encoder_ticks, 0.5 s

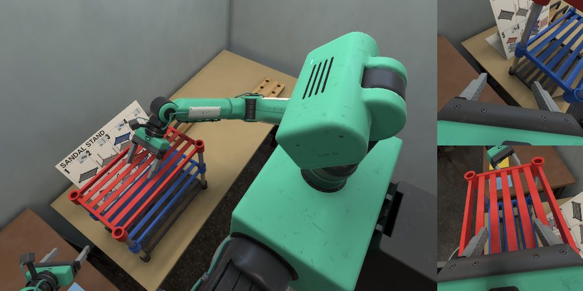R joints 50 18 -52 104 -105 72 -25, 538 92 353, 0 75 -66, 100 0 0, 90. L joints 9 66 -19 99 -78 48 -52, 573 406 232, 46 -60 -65, -78 -62 1, 90. Torso joints 719. Base. Camera 83 291 1074, 33 -47 -82, -82 -57 0
2614,2258,1452,3230,850,2862,1769,90,2147,2795,1830,3170,1159,2596,1460,90,719,0,0,2048

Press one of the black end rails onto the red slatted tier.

2635,2346,1502,3263,910,2893,1721,90,2147,2795,1830,3171,1158,2596,1460,90,719,0,0,2048
